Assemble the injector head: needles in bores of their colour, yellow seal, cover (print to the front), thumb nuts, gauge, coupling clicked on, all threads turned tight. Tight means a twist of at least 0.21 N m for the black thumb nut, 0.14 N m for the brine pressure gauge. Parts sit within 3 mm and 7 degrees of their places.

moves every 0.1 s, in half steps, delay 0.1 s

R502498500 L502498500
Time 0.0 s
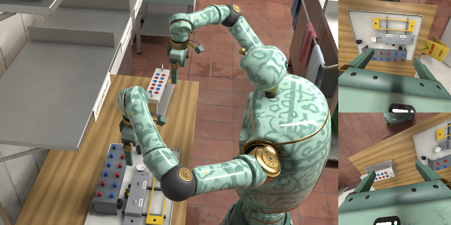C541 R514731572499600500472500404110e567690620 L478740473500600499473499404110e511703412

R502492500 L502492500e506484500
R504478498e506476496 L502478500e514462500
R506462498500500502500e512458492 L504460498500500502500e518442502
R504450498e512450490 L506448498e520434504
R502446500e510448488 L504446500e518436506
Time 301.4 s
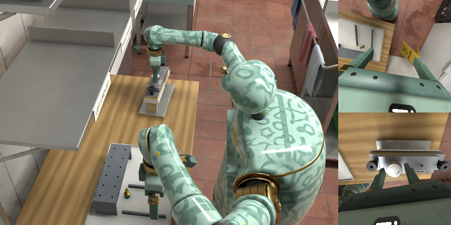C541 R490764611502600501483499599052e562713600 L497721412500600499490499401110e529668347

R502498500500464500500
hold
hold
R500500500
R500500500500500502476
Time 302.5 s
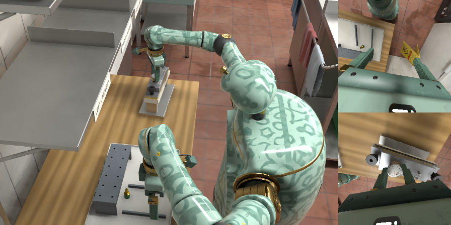C541 R490764611501600501469499595038e562713600 L497721412500600499490499401110e529668347

R500500500500576500500
R500500500500596500500
R502500500500606500500e500490502
R502500500500606500500
R500500500500606500500
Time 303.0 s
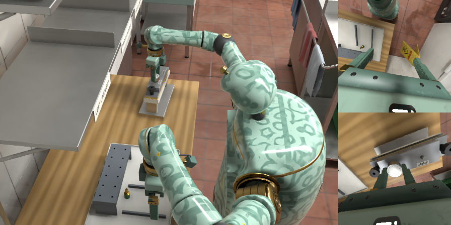C541 R490764611501600501541498591038e562712600 L497721412500600499490499401110e529669347

R500500500500606500500
R500500500500606500500
R502500500500606500500
R502500500500608500500
R502500500500608500500
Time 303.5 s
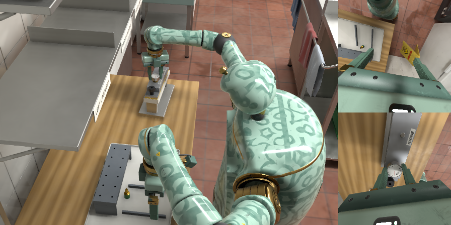C541 R490764611501600501600499504038e562712600 L497721412500600499490499401110e529669347

R502500500500606500500
R502500500500606500500e500490502
R502500500500606500500
R502500500500606500500
R502500500500606500500
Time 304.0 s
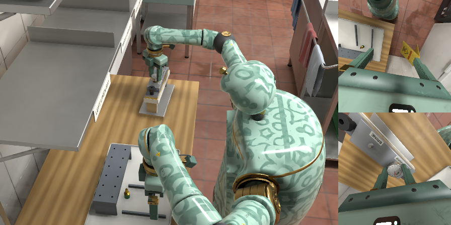C541 R490764611501600501564500423038e562710600 L497721412500600499490499401110e529669347

R502500500500606500500
R502500500500606500500
R504500500500606500500
R504500500500608500500
R502500498500608500500
